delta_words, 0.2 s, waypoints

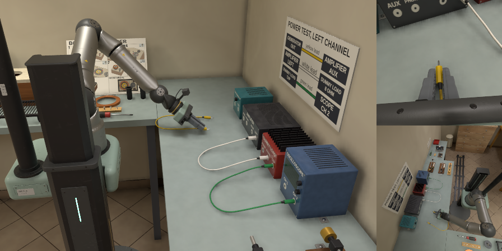R 53 649 1216, 79 60 -15, -19 0 -98, 11. Camera 681, 0 47 88, 100 0 0

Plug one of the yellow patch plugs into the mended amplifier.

R right 26 up 19 away 10 ccw 4 close 11
